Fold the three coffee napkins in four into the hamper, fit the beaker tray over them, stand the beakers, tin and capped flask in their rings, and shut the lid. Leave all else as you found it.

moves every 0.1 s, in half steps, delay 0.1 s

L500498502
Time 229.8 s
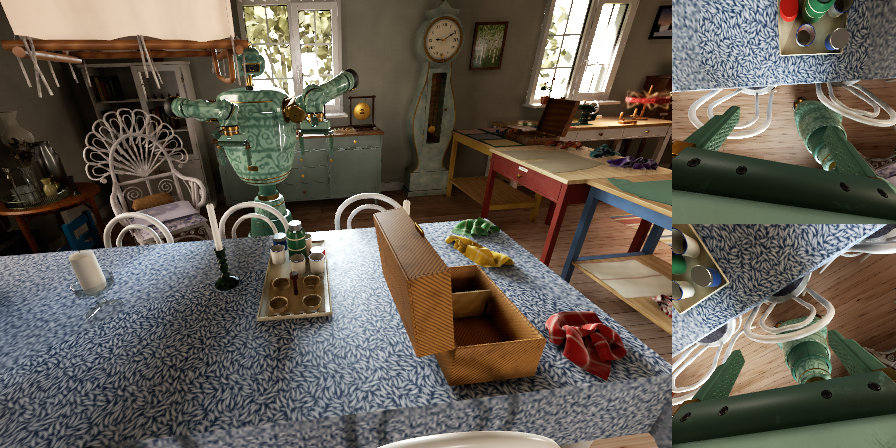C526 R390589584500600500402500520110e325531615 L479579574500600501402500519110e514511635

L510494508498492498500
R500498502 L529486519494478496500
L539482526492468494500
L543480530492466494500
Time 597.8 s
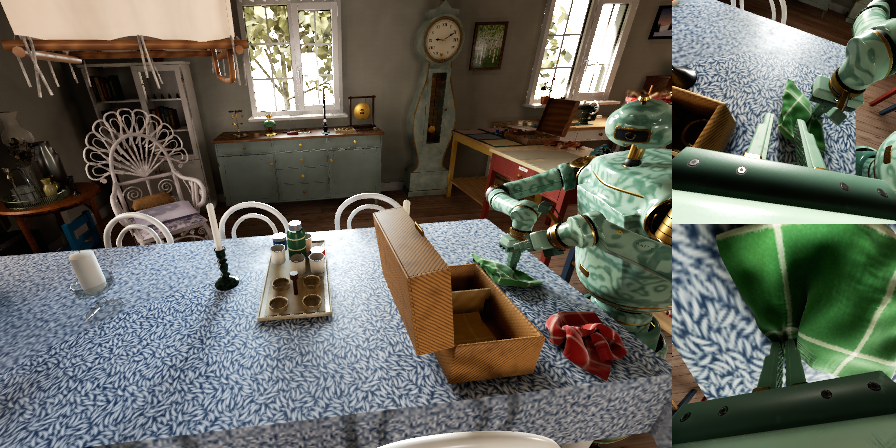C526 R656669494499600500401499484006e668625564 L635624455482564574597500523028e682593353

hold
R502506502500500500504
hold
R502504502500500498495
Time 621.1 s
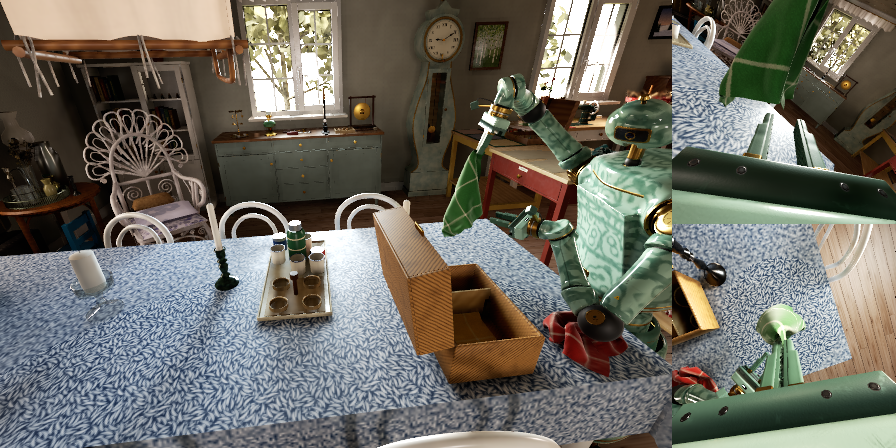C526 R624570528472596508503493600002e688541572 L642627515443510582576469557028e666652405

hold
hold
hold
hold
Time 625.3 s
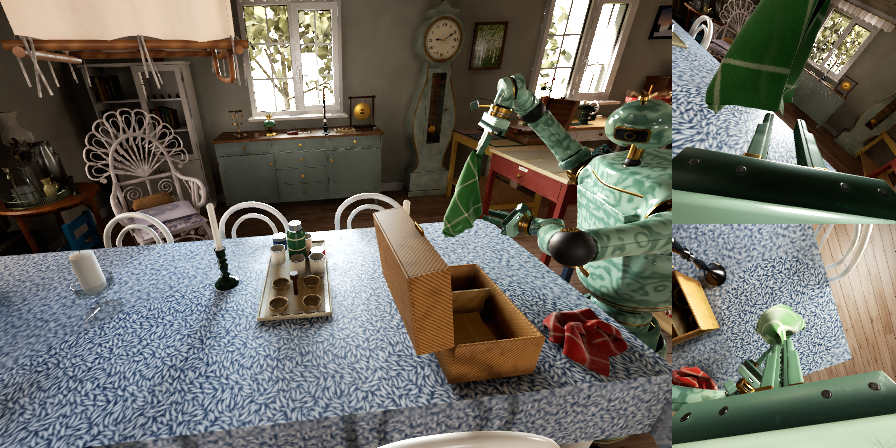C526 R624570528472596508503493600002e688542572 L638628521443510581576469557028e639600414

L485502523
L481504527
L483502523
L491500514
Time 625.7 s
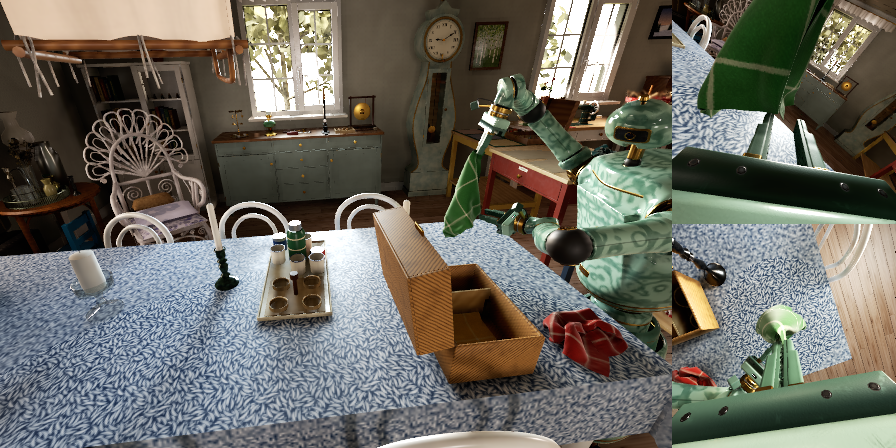C526 R624571528472596508503493600002e688541572 L635629524443510581576469557028e638600417

hold
hold
hold
hold
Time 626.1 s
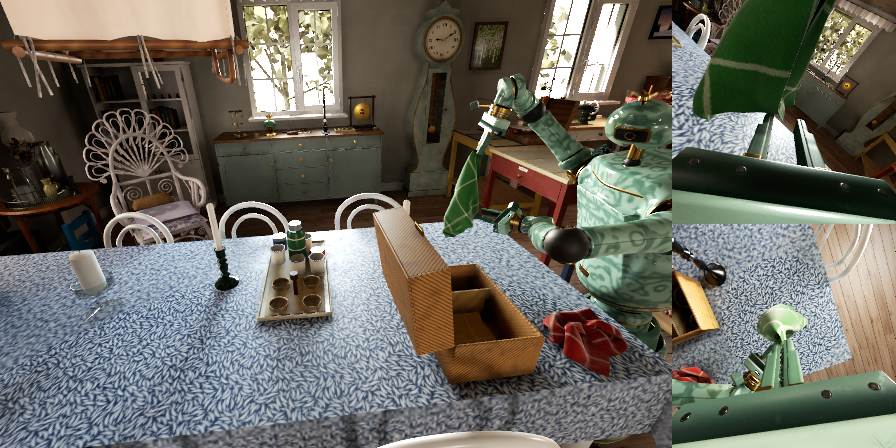C526 R624571528472596508503493600002e688542572 L634629526443510581576469557028e638601418

hold
L494500510e498492510
L487502521
L483502527
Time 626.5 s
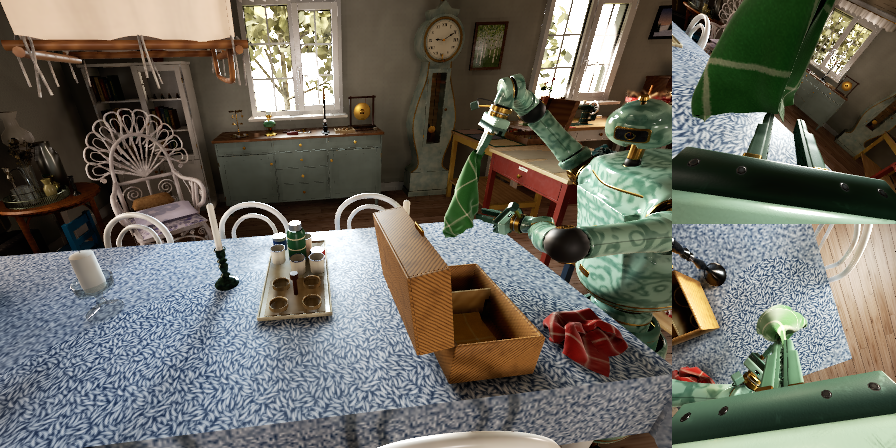C526 R624570528472596508503493600002e688542572 L633629527443510581576469557028e638600419

L483502525
L491502514
hold
hold
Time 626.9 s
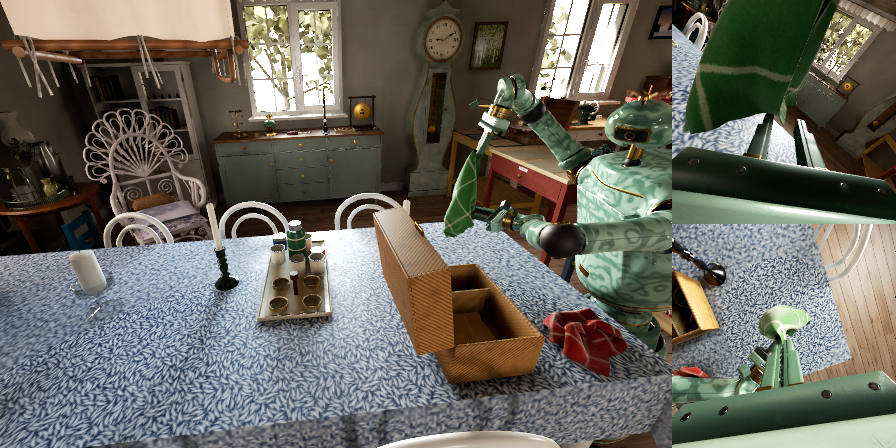C526 R624571528472596508503493600002e688542572 L630630532443510581576469557028e638600423

hold
hold
hold
hold
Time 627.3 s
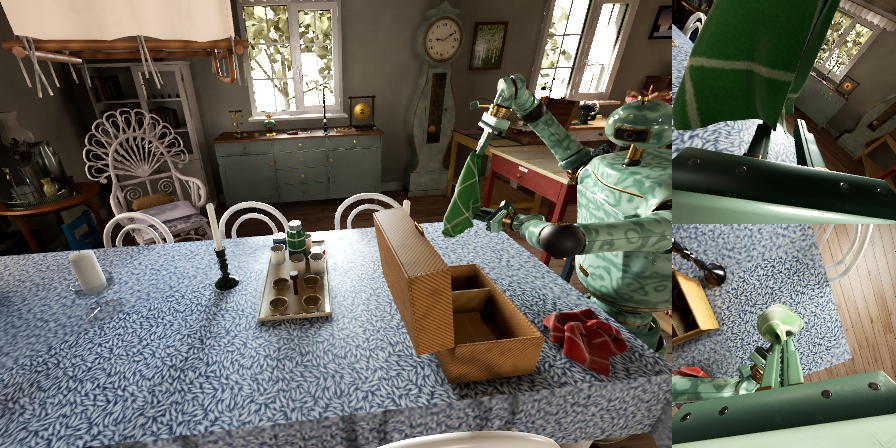C526 R624571528472596508503493600002e688542572 L630630532443510581576469557028e638600423

hold
hold
hold
hold
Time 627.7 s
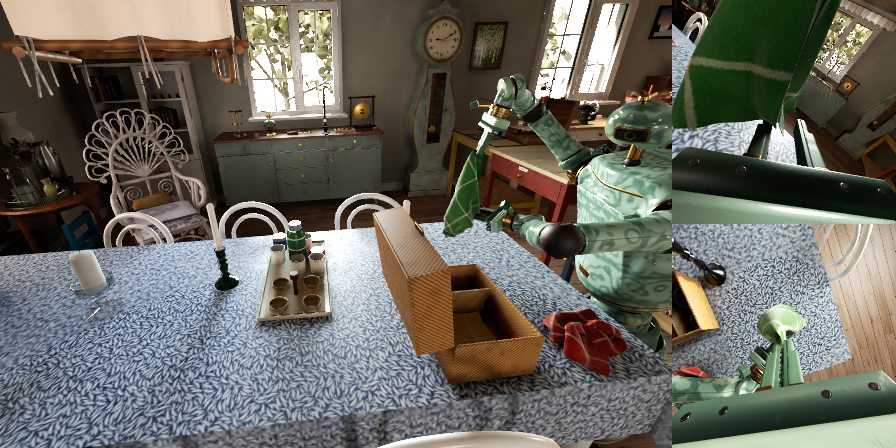C526 R624571528472596508503493600002e688542572 L630630532443510581576469557028e638600423

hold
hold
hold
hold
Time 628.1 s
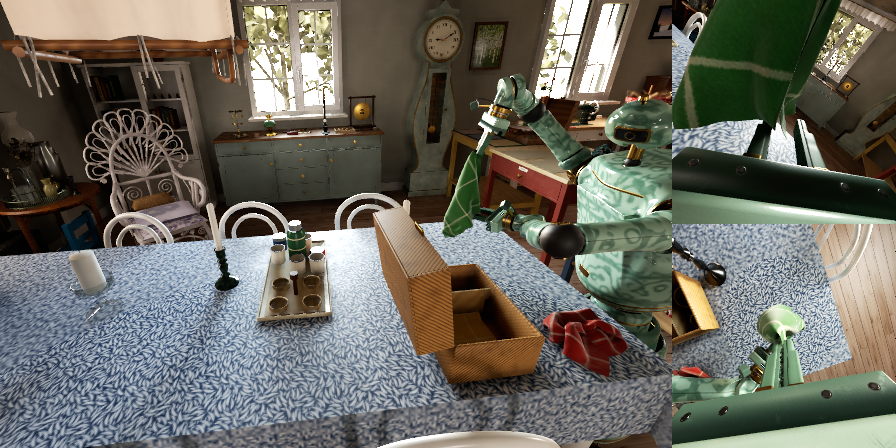C526 R624571528472596508503493600002e688542572 L630630532443510581576469557028e638600423

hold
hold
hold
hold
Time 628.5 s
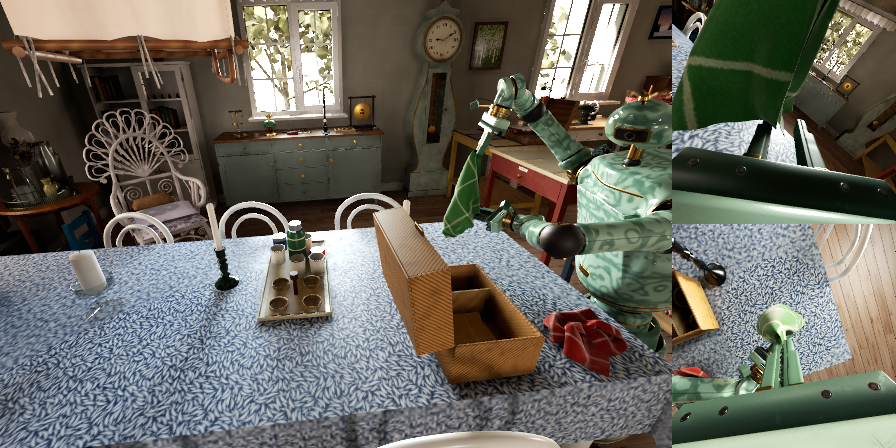C526 R624571528472596508503493600002e688542572 L630630532443510581576469557028e638600423

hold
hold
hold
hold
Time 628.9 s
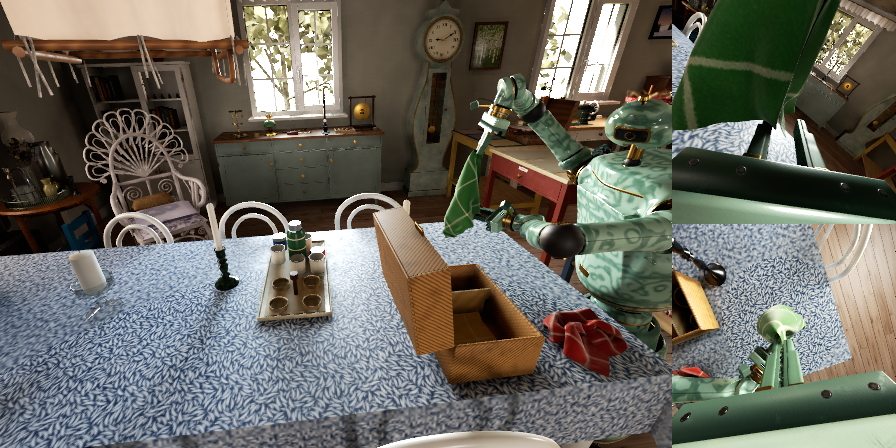C526 R624571528472596508503493600002e688542572 L630630532443510581576469557028e638600423

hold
L500498500500500500493
hold
hold
L502498500500500500493
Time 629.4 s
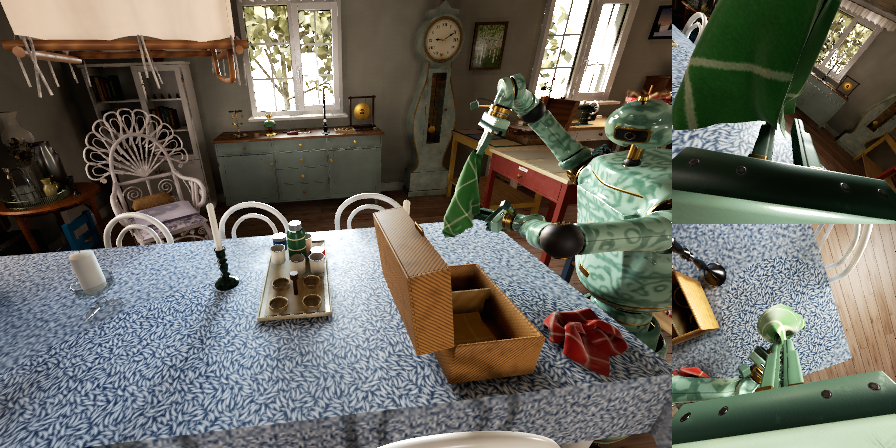C526 R624571528472596508503493600002e688542572 L630630532443510581576469557021e638600423

hold
hold
L502500500500500500495
hold
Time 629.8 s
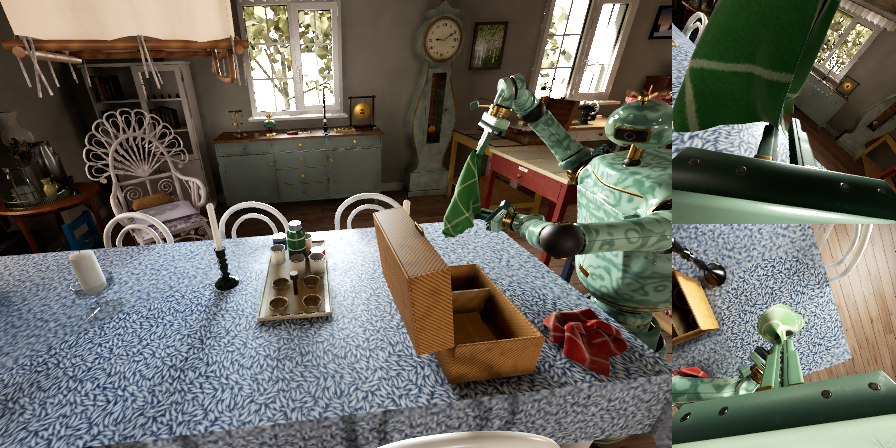C526 R624571528472596508503493600002e688542572 L630630532443510581576469557007e638600423

hold
hold
hold
hold
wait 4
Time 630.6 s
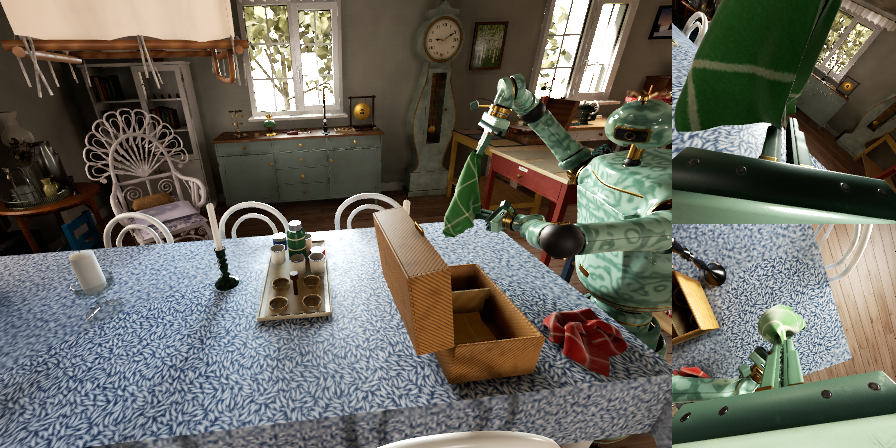C526 R624571528472596508503493600002e688542572 L630630532443510581576469557007e638600423

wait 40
L500498500500500500495
hold
hold
hold
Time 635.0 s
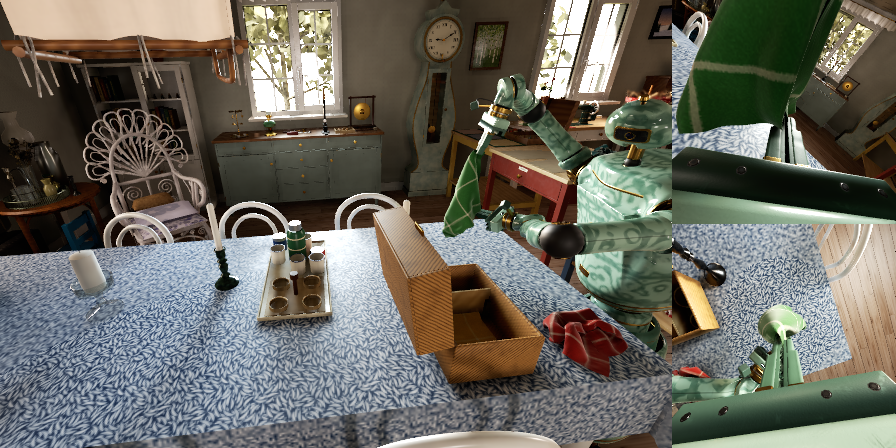C526 R624571528472596508503493600002e688542572 L630630532443510581576469557002e638600423

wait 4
R506500502 L517494481490504498500e499468486
R510502504500498498500 L532490465478508497500e501438474
R514502503498498498500 L538488456472510497500e505424470
R512504503498498498500 L538490456472510497500e509424472
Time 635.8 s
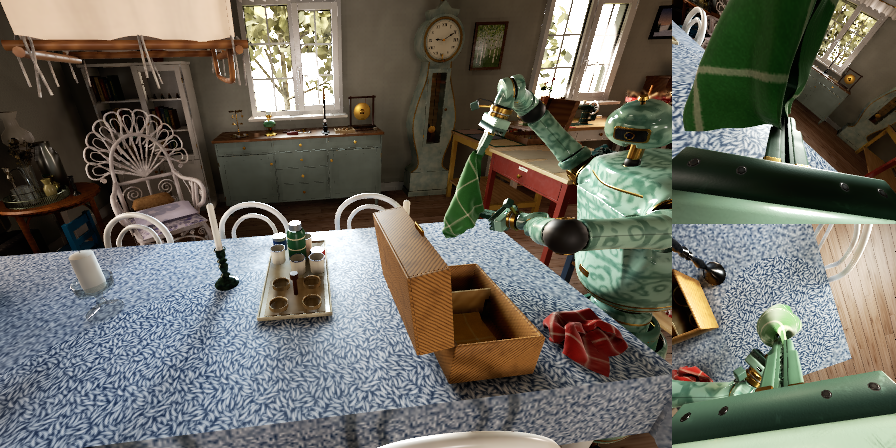C526 R625571529473596508503493600002e688541573 L633629528445517582577473557002e638594420

R512504505 L538490456472510497500
R510502504500498498500 L534492458472510497500
R508500502 L523494475482506499500
R504500500
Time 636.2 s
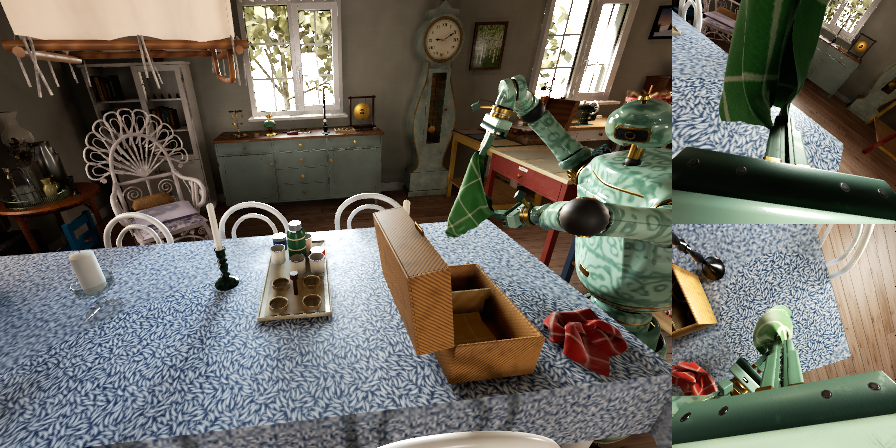C526 R627572530474596506501494600002e689542575 L641627519452534581581483556002e640578414

L502500500498500500500
hold
hold
hold
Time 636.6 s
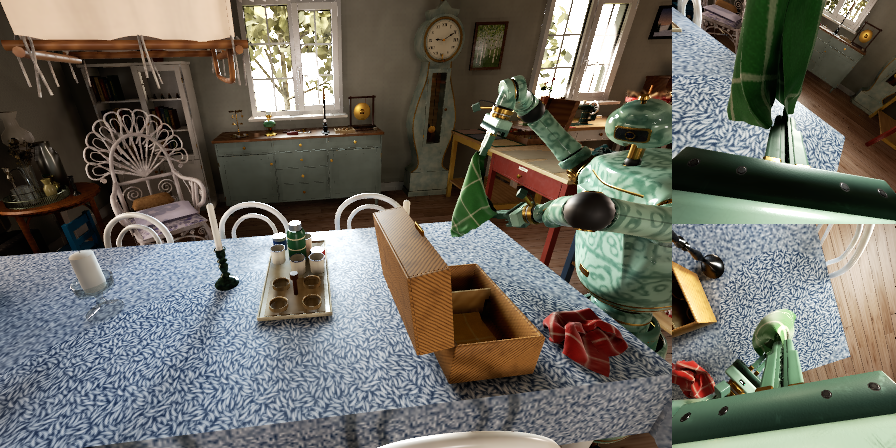C526 R627572530474596506501494600002e690542575 L642627518452537580581484556002e641576414

hold
R506504504498500498500 L505492484488504499500
R510508506498498498500 L513482467476508497500e529416481
R514508507 L516478461470510497500e543396476
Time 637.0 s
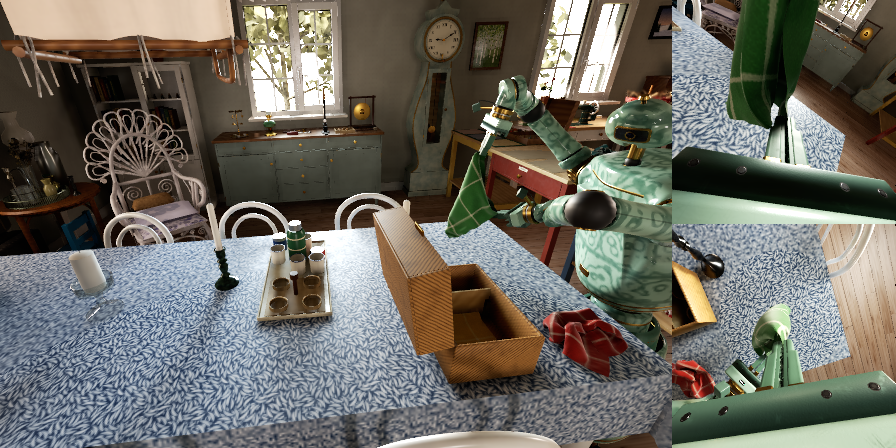C526 R627572530475597506501494600002e690542576 L642626517453539579582486555002e642573413

R514508507500498498500 L514480461470510497500e551398480
R510510508498498496500 L514482459470510495500e559406483
R510508506498498498500 L512480461472510495500e561416485
R510504504 L511486477482506497500e540448492
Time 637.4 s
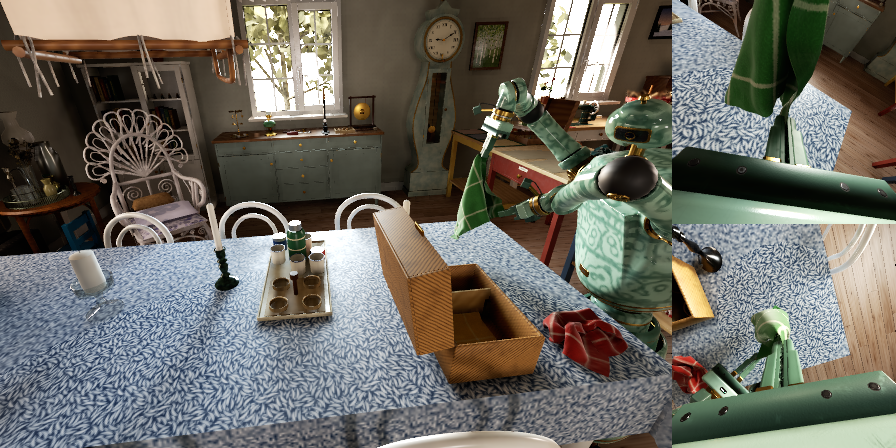C526 R630575532476597504499496600002e691544580 L645622507461558571586496550002e655549407

Le516478499
L500500500498500500500
L498498500
hold
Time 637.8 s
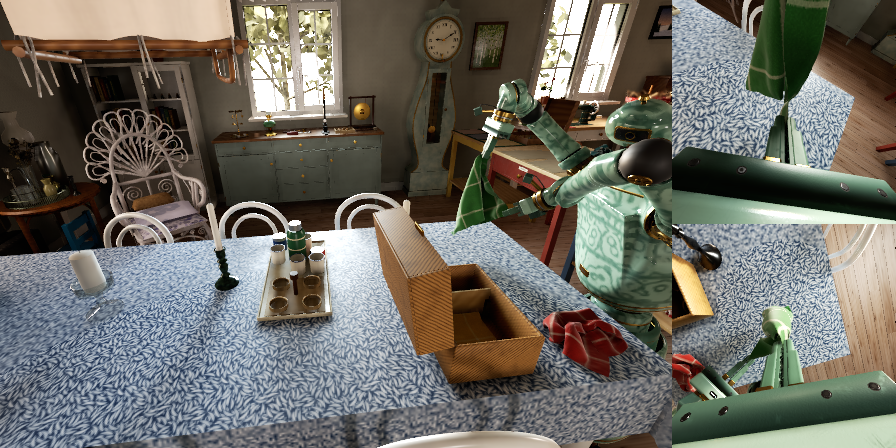C526 R631575532476597504498496600002e691544580 L646621505463563569587498549002e657546407

R502498500
hold
hold
hold
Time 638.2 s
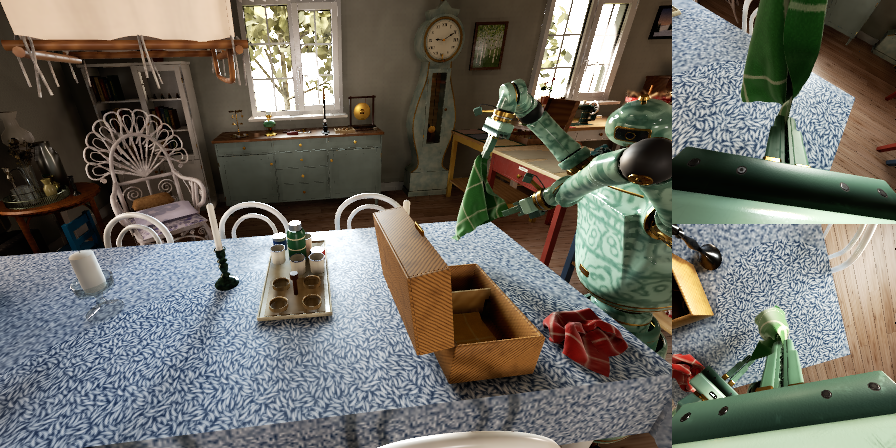C526 R631575532476597504498496600002e691544580 L646620505463563569587498549002e657546407

R506502502500498498500 L507492482486504499500e526472493
R510508506 L512484465474510497500e558442491
R514510507498498498500 L512476461470510497500e580424502
R514512507498498498500 L511472467470510497500e585428512
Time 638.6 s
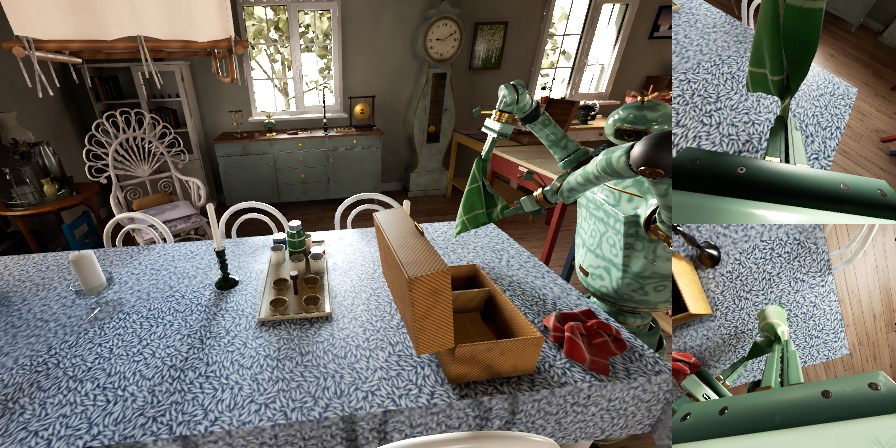C526 R632577533477597504497496600002e692545582 L647618500466571562589503545002e667537406

R512514507498498498500 L507470472472510497500e562454503
R510514506 L507470474474510497500e525488485
R506506504500498498500 L507482482482506497500
hold
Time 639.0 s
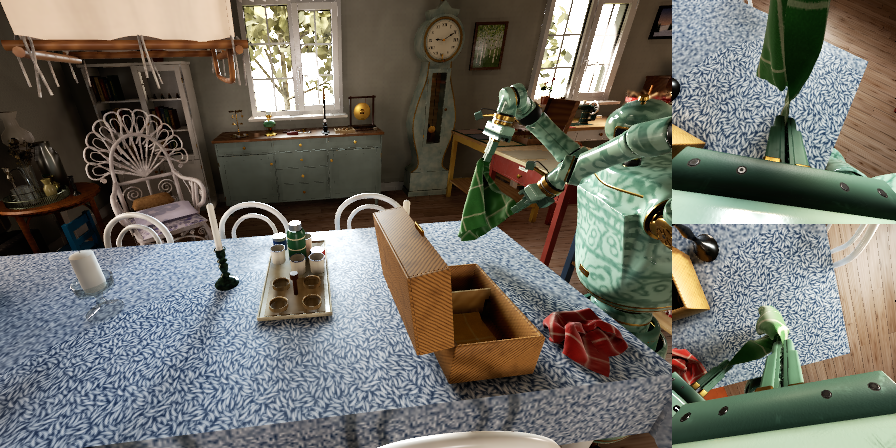C526 R634579534478597502496497600002e693546584 L648612495471581551592509539002e675531405

hold
hold
hold
hold
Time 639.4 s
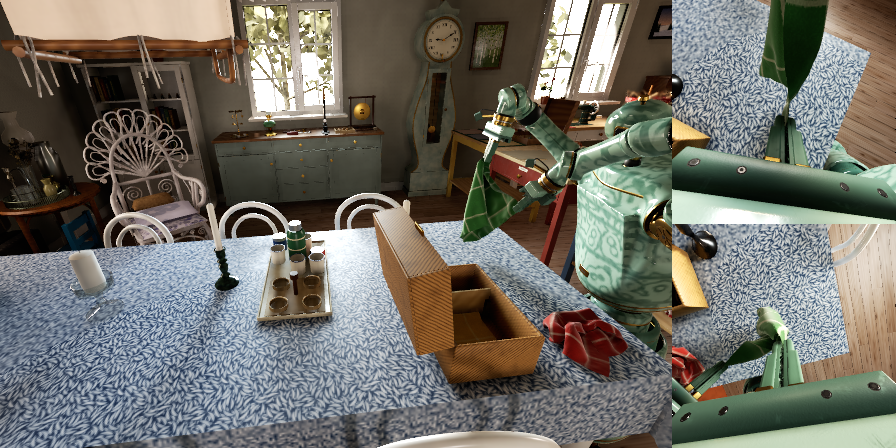C526 R634579534479598502495497600002e693546584 L648612494472583548592509538002e675532404

hold
R506506502 L503486486488504499500e491510484
R510512506498500498500 L505474472476508497500e483518475
R512514507498498498500 L509470468472512497500e483518479
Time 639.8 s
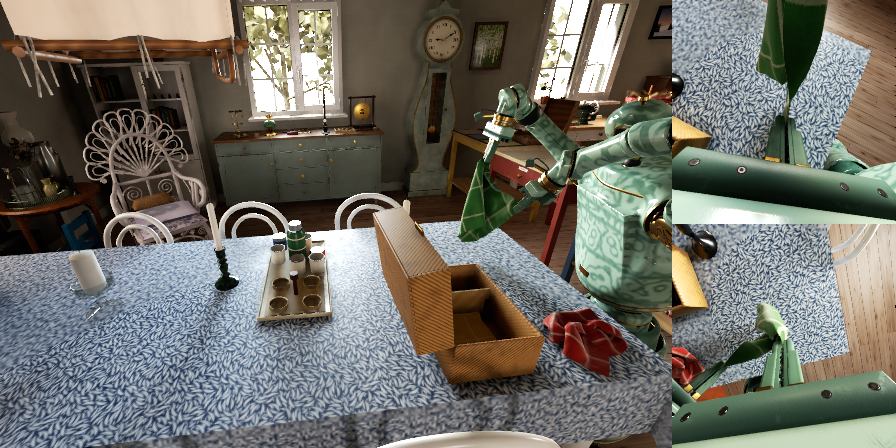C526 R635580534478598502495497600002e693546585 L648611493472584546593510536002e674532403

R512514507498498498500 L509470470470512497500e488512491
R512514505498498498500 L507470474472510497500e490508502
R510512504 L503470480474508497500e488506509
R506508502500498498500 L502480490
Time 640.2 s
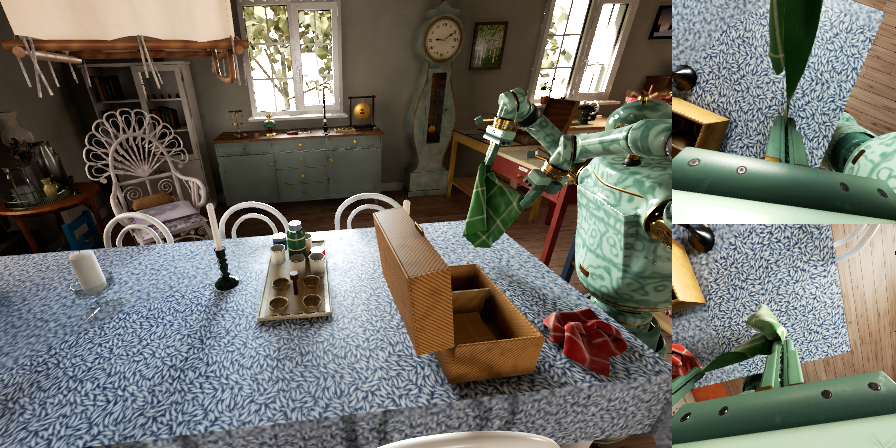C526 R637583536480598500494498600002e694549588 L650605487477593530595515526002e671535400

L502492496494502498500
hold
hold
hold
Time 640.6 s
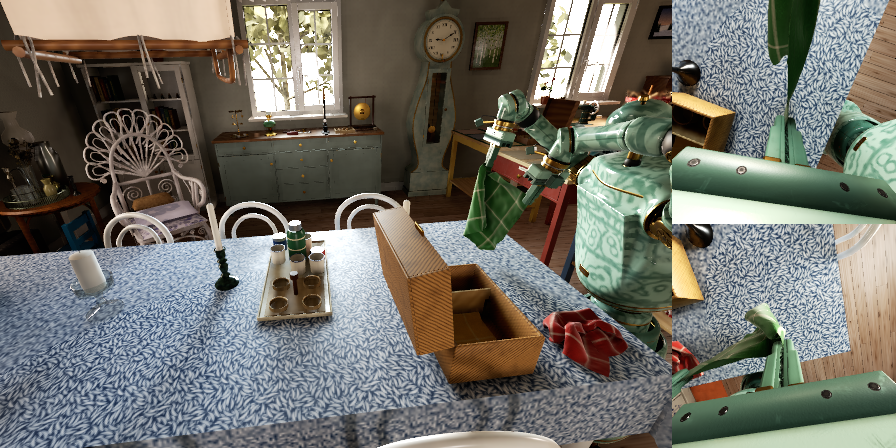C526 R638585536481598500493499600002e694549589 L650602485479595524596515523002e670536401

hold
hold
R504506502 L502486492490504500500e496500508
R508514504 L503474486480508499500e493500514
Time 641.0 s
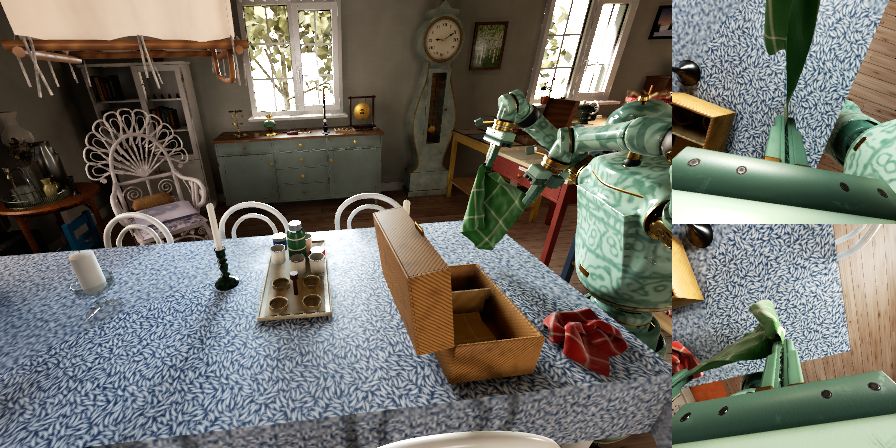C526 R638585536481598500493499600002e694549589 L650602485479595524596515523002e670536401

R510516506498498498500 L503468484476508497500e491500520
R510516506 L503468484474508497500e491498524
R510516504498498498500 L503466482474508497500e493498526
R510514504 L503468484476508497500e495496524
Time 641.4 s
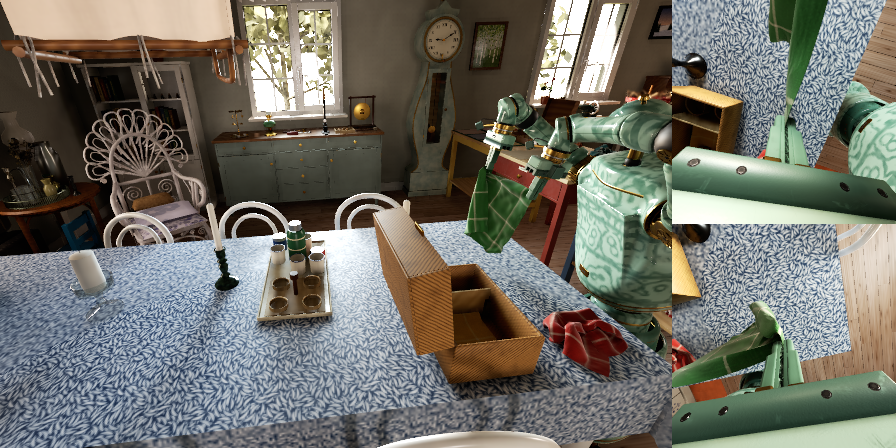C526 R639588537482598499492499600002e694551591 L650596482482598509597517515002e669536405

R506508502500498498500 L502480490484506499500e497498516
Le500498508
hold
hold
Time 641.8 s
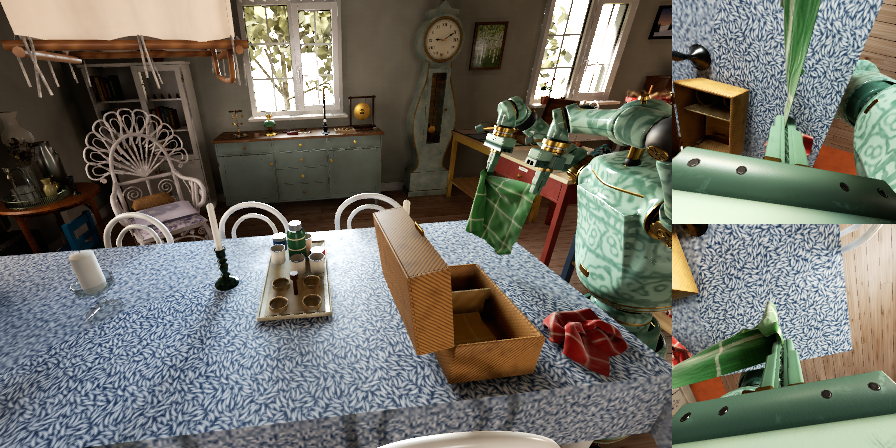C526 R640590537483599498491500600002e695552593 L650592480483599498598517509002e668535408

hold
hold
hold
hold
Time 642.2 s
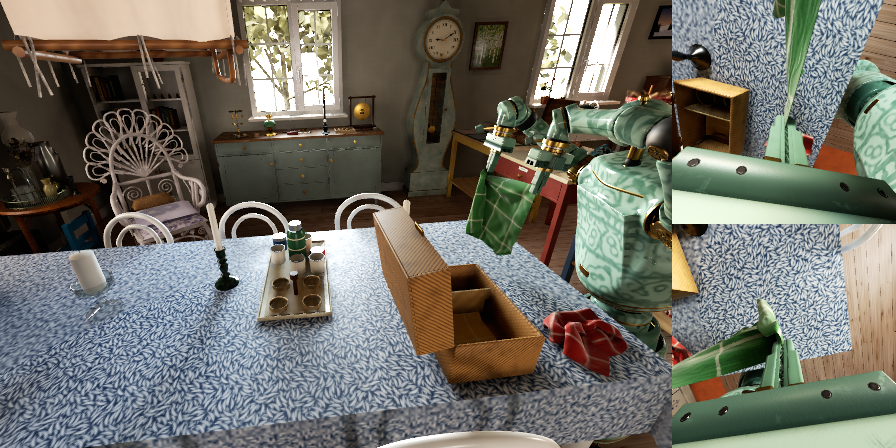C526 R640590537483598498491500600002e695552592 L650592480483598499598517509002e668535408

hold
hold
hold
hold
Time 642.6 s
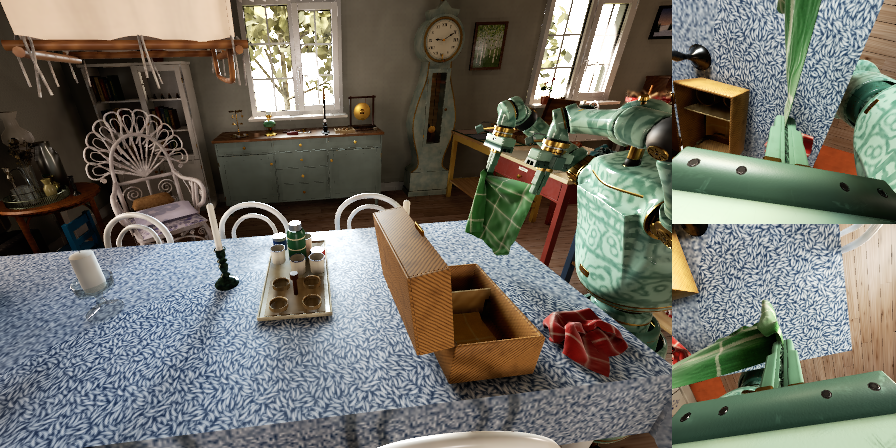C526 R640590537483598498491500600002e695552592 L650592480483598499598517509002e668535408

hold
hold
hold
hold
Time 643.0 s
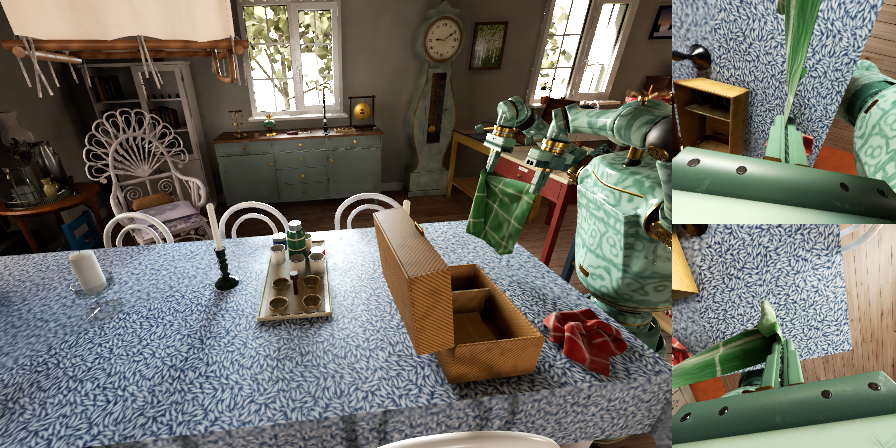C526 R640590537483598498491500600002e695552592 L650592480483598499598517509002e668535408

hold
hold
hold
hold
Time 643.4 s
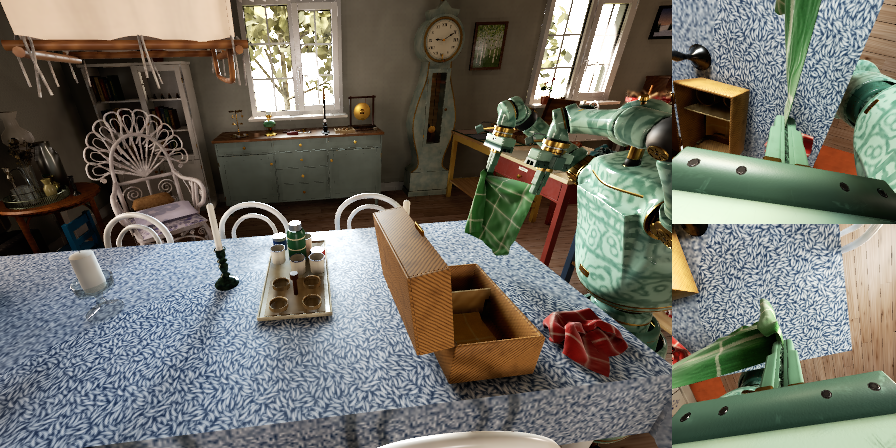C526 R640590537483598498491500600002e695552592 L650592480483598499598517509002e668535408

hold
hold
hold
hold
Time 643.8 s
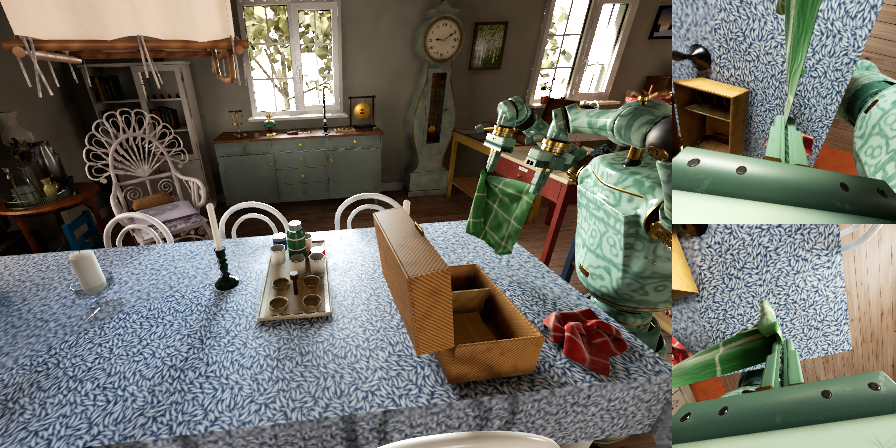C526 R640590537483598498491500600002e695552592 L650592480483598499598517509002e668535408

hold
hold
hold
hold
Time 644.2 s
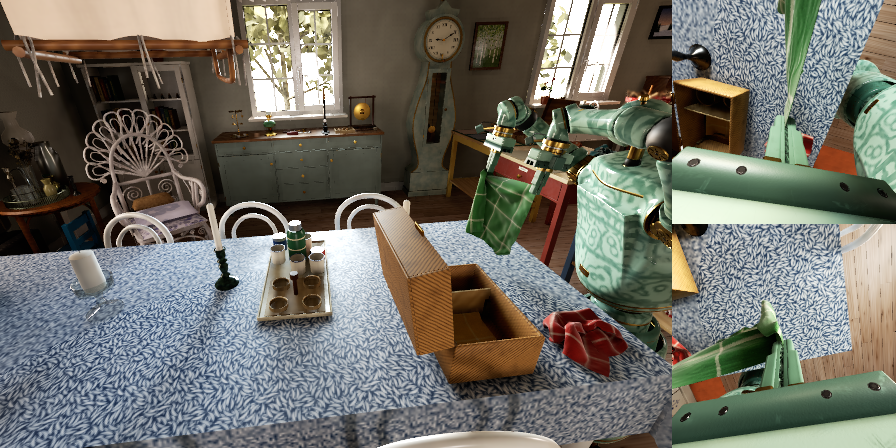C526 R640590537483598498491500600002e695552592 L650592480483598499598517509002e668535408

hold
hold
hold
R506498500496514502500 L504496500502500502500
R510494500494528502500 L508494500504500504500e496506492
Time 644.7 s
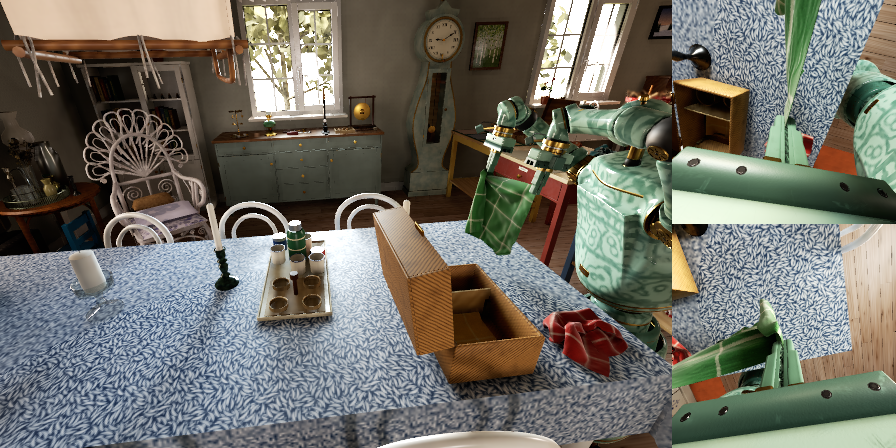C526 R640590537483598498492500600002e695552593 L650592480483598499598517509002e668535408

R514492497494532502500 L510492500504502506500e494508490
R514492497494532502500 L510494500502502506500e494508492
R512492497492534504500 L510494500504500506500e496506492
R512492499492534502500 L508494502504500504500e496506492
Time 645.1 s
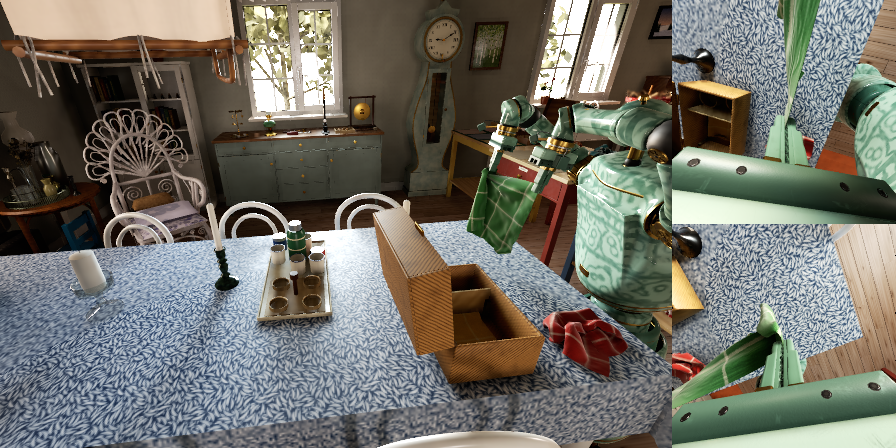C526 R643589537480598498516505599002e699549593 L652591480479598502597521509002e667537406

R514492497492532502500e512494503 L510492502504502504500e494506492
R514494497494532502500e504504506 L510492500504502506500e494508492
R512494499494532502500e502506506 L508494500504502506500e496506492
R512494497492532502500e504504506 L508494500502500506500e496506496
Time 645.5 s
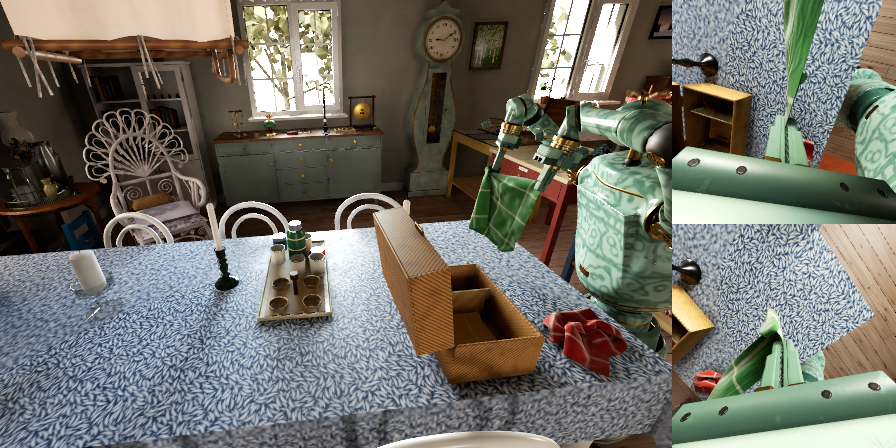C526 R645588537478598498537510593002e700549594 L653589480476597505597524509002e666538405

R514494497492532502500e508500508 L510494502502500504500e494506498
R516496499492532502500e508502510 L510498502502500504500e492506498
R514498501490532502500e509506512 L510500502502502504500e494506496
R514500501490530502500e510504510 L510500500502502504500e494508496
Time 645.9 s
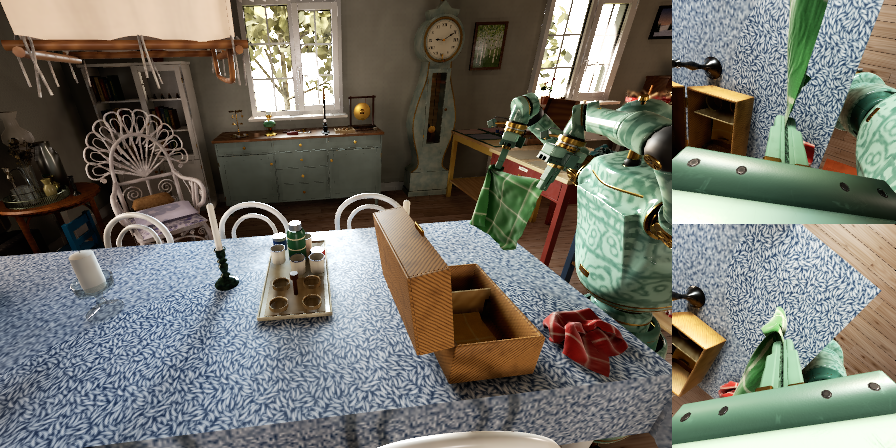C526 R648587536476597498557516580002e702549595 L655588480472596507596527509002e665539404

R514500499490530502500 L510500502502500504500e494506498
R516498499492532500500 L512500499502500504500e494506500
R516498501492532500500 L512498501502502504500
R516500499490530502500 L510498500502502504500
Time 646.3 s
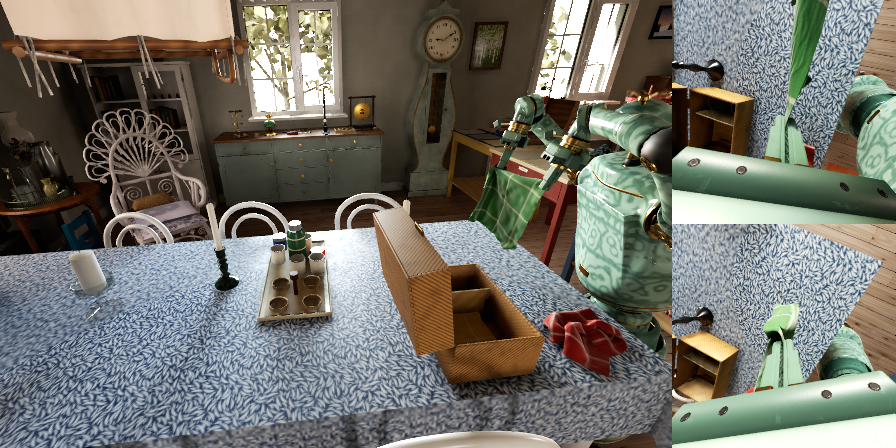C526 R651587536474596497574522563002e705549597 L657589480470595509595530509002e664541404

R514500501490530502500 L510498502502500504500
R514498501492530502500 L510500502502500504500
R510498500496518500500
R504500500498506500500
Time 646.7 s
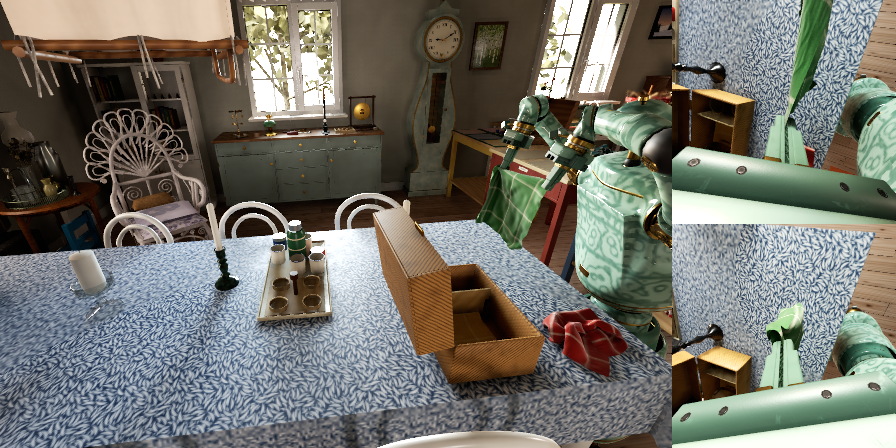C526 R654587537471596497587527542002e709547597 L659589481467594511594532509002e664540404

hold
hold
hold
R502498498
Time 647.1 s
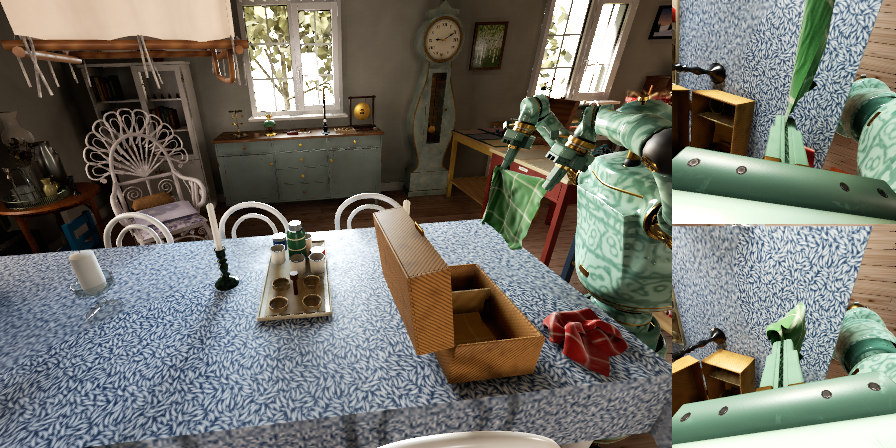C526 R654587537471596497587527541002e709547598 L659589481467594511594532509002e664540404

hold
L502498500
hold
hold
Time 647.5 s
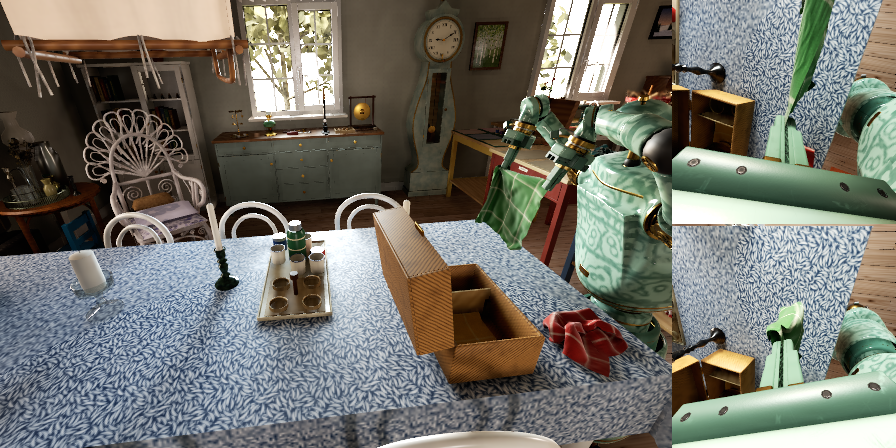C526 R654587536471596497587527541002e709547597 L659589481467594511594532509002e664540404

hold
hold
hold
hold
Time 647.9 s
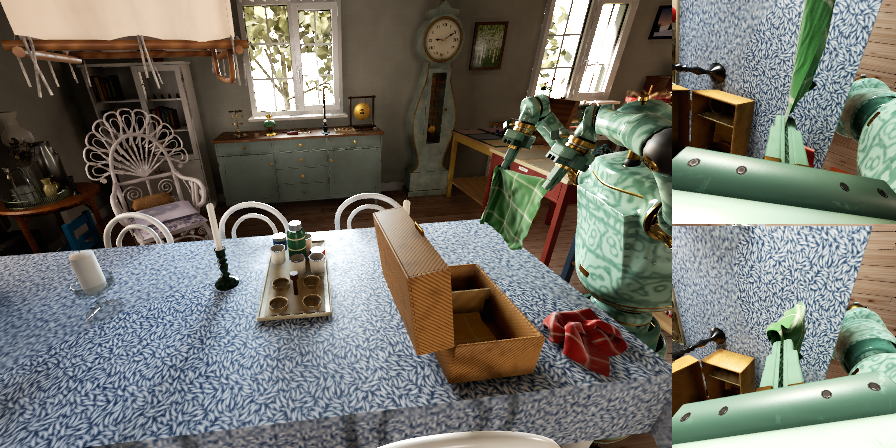C526 R654587536471596497587527541002e709547597 L659589481467594511594532509002e664540404

hold
hold
hold
hold
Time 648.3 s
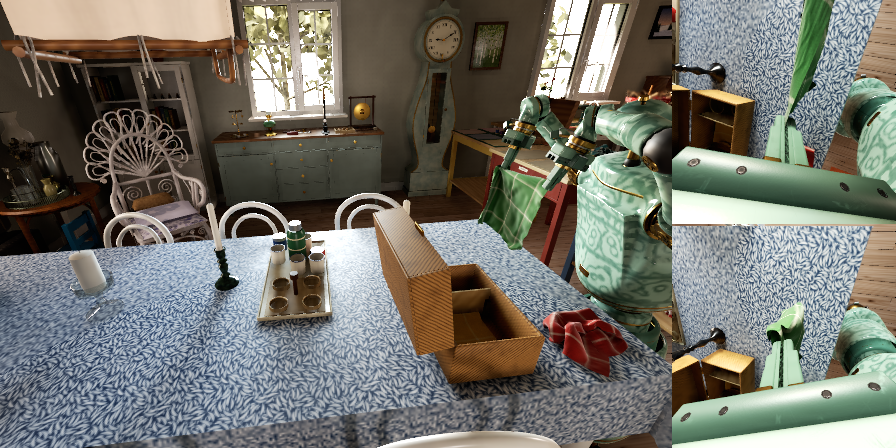C526 R654587536471596497587527541002e709547597 L659589481467594511594532509002e664540404

hold
R484502499504488498500 L484502497500500498500
R464504498506474496500 L464504496498500496500
R454506494508468496500 L454504494498500494500
R456506496508468498500 L456504496498500494500
